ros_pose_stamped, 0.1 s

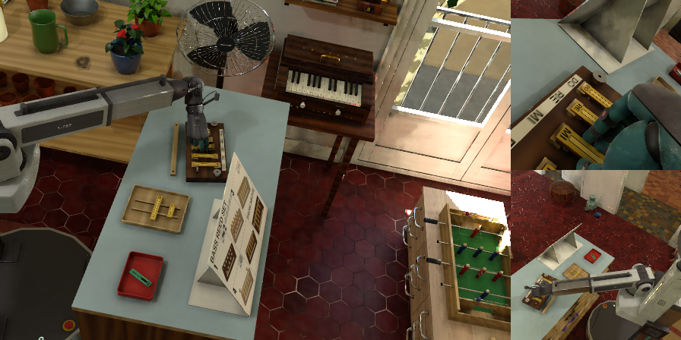R 701 225 48, 13 0 -99, 9 -100 1, 14, tips 16 32 122, 24 62 123, 6 60 123, -8 29 66, -17 31 58. Base. Camera 529 -1178 1584, 17 63 -75, 98 -10 14
pose: {position: {x: 0.7008, y: 0.2255, z: 0.0476}, orientation: {x: 0.997, y: 0.043, z: 0.065, w: 0.000}}
gripper: {position: 0.0142}
thumb: {thumb_x: 0.0155, thumb_y: 0.0319, thumb_z: 0.1223}
index: {index_x: 0.0236, index_y: 0.0617, index_z: 0.1225}
middle: {middle_x: 0.0063, middle_y: 0.0604, middle_z: 0.1232}
ring: {ring_x: -0.0079, ring_y: 0.0288, ring_z: 0.0660}
little: {little_x: -0.0172, little_y: 0.0307, little_z: 0.0584}
base: {forward: 0.0000, left: 0.0000, turn_left: 0.000}

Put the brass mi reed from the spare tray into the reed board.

pose: {position: {x: 0.6988, y: 0.2264, z: 0.0461}, orientation: {x: 0.998, y: 0.032, z: 0.050, w: 0.000}}
gripper: {position: 0.0002}
thumb: {thumb_x: 0.0151, thumb_y: 0.0404, thumb_z: 0.1196}
index: {index_x: 0.0232, index_y: 0.0592, index_z: 0.1218}
middle: {middle_x: 0.0056, middle_y: 0.0552, middle_z: 0.1212}
ring: {ring_x: -0.0081, ring_y: 0.0289, ring_z: 0.0644}
little: {little_x: -0.0167, little_y: 0.0308, little_z: 0.0591}
base: {forward: 0.0001, left: 0.0001, turn_left: 0.000}
